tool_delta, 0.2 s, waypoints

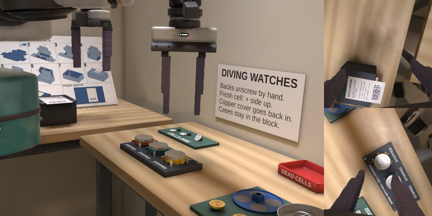R 46 148 718, 1 100 0, -100 1 9, 53. L -219 97 1093, 0 100 0, 78 0 -62, 128. Base. Camera 277, 1 20 98, 100 -3 0

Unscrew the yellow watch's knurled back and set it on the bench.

R506504510500500554500 L500500500 B500500500
